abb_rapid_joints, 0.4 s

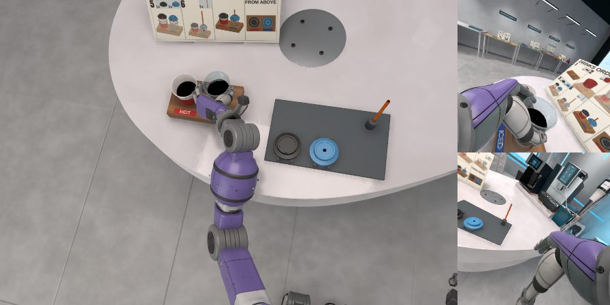R joints 155 47 -76 137 -81 105 -81, 355 -119 249, 0 0 -100, 99 -16 0, 96, tips 15 -12 123, 21 106 124, 4 106 125, -13 107 122. L joints 69 32 -2 91 -9 -82 104, 661 479 124, 81 6 -58, 8 -100 0, 62, tips 15 -8 124, 23 -86 125, 7 -84 125, -10 -43 55. Torso joints 385. Base. Camera 267 236 997, 24 18 -95, 24 -96 -12
T_ROB_R: MoveAbsJ [154.8,46.9,-75.8,137.3,-81.1,105.1,-81.5], vmax, fine, tool0;
T_ROB_R: g_MoveTo 96.0;
T_ROB_R: Set_thumb [15.0,-12.0,123.1];
T_ROB_R: Set_index [21.1,105.7,124.2];
T_ROB_R: Set_middle [4.0,106.3,125.3];
T_ROB_R: Set_ring [-12.5,106.7,121.6];
T_ROB_L: MoveAbsJ [69.0,32.1,-1.8,91.4,-9.5,-81.9,103.9], vmax, fine, tool0;
T_ROB_L: g_MoveTo 61.7;
T_ROB_L: Set_thumb [15.3,-8.1,124.4];
T_ROB_L: Set_index [23.4,-85.8,125.2];
T_ROB_L: Set_middle [6.5,-83.9,125.2];
T_ROB_L: Set_ring [-9.9,-42.8,55.4];
Set_torso [385.2];
Set_base [0.0,0.0,0.0];

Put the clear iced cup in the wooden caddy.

T_ROB_R: MoveAbsJ [154.8,46.9,-75.8,137.4,-81.1,105.1,-81.4], vmax, fine, tool0;
T_ROB_L: MoveAbsJ [66.6,32.5,-2.1,92.3,-10.1,-80.1,106.1], vmax, fine, tool0;
T_ROB_L: g_MoveTo 47.0;
T_ROB_L: Set_thumb [17.2,-25.2,123.3];
T_ROB_L: Set_index [22.8,-76.8,125.0];
T_ROB_L: Set_middle [5.5,-76.8,124.2];
T_ROB_L: Set_ring [-9.9,-42.8,55.3];
